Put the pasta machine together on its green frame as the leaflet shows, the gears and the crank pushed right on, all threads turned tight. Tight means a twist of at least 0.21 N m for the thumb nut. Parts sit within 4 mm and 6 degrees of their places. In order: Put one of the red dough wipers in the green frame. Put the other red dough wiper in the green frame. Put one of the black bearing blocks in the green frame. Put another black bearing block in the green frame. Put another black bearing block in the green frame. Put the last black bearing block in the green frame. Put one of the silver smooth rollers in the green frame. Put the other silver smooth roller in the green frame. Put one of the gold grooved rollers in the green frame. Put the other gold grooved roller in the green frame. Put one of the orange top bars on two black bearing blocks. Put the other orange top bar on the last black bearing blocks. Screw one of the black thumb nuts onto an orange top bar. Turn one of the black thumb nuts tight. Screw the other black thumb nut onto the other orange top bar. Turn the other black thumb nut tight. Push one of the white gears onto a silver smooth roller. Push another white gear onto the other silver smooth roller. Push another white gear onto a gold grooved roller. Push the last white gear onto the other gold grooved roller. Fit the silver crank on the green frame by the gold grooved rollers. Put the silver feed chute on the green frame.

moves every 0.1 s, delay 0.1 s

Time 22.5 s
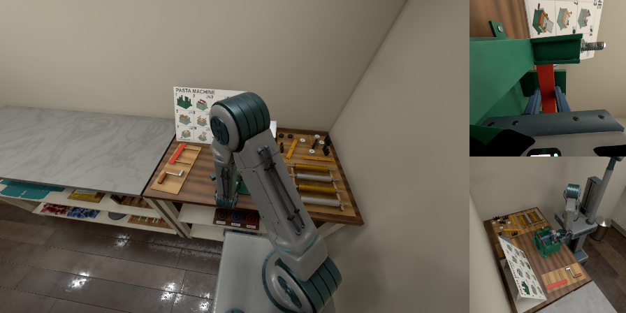C549 R510645370528517595502401517027e504548313

R500502500507500498500
R500504499513500497500
R499506499511500498500
R501505499506500499500
R501503499
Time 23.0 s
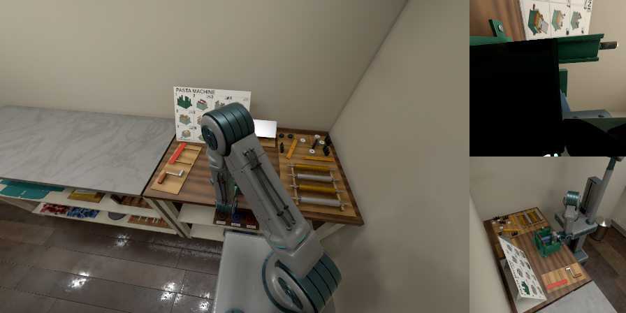C549 R510647370528503596499400503027e496558318

hold
hold
hold
R500501500500500500510
hold
hold
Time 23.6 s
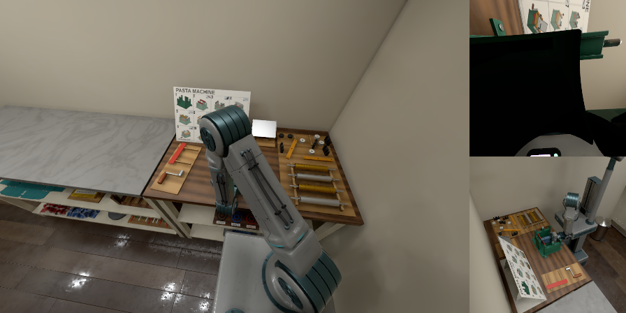C549 R510648370528502596500400502037e496559318

hold
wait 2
R499498492
R498494486
R498483488
R499471494
